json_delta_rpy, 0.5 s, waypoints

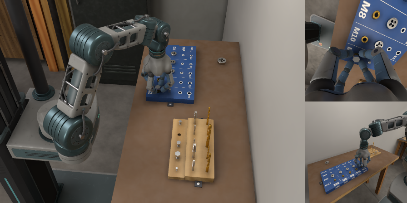R 396 206 51, 0 0 -100, 92 -39 0, 29, tips 0 -24 157, 24 0 158, 0 23 158, -24 0 157. Base. Camera 510 -789 980, -9 70 -71, 99 12 -2

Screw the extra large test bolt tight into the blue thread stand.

{"arm": {"position": {"x": 0.0, "y": 0.0, "z": -0.3}, "rotation": {"roll": 0.0, "pitch": -0.1, "yaw": 64.9}, "thumb": {"thumb_x": 0.0, "thumb_y": 0.1, "thumb_z": 0.0}, "index": {"index_x": -0.1, "index_y": 0.0, "index_z": 0.0}, "middle": {"middle_x": 0.0, "middle_y": -0.1, "middle_z": 0.0}, "ring": {"ring_x": -0.8, "ring_y": 0.0, "ring_z": -0.8}}}
